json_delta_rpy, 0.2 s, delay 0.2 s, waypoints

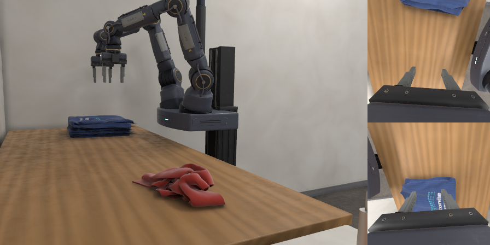R 452 -160 1101, 1 2 -100, 100 -1 1, 64. L 439 64 1102, 1 -3 -100, -100 -2 -1, 67. Base. Camera 718 1526 1086, -39 -91 -12, -92 39 1

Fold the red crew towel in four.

{"right": {"position": {"x": 0.5, "y": -1.1, "z": -0.4}, "rotation": {"roll": -0.1, "pitch": 0.0, "yaw": 0.1}}, "left": {"position": {"x": 0.5, "y": -1.2, "z": -0.1}, "rotation": {"roll": 0.1, "pitch": 0.0, "yaw": 0.0}}, "base": {"forward": -3.4, "left": 59.2, "turn_left": 0.2}}
